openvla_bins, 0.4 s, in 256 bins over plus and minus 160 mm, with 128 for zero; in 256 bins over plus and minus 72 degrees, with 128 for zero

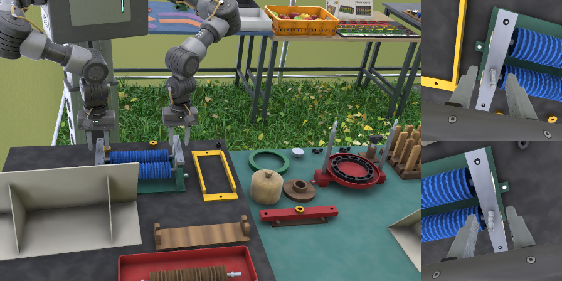R -366 16 1430, -7 83 55, -98 4 -18, 40. L -107 2 1476, -7 84 54, -98 4 -19, 40. Base. Camera 957, 7 -84 -54

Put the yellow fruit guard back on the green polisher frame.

119 100 110 128 128 128 93 173 94 116 128 128 128 70 128 128 128
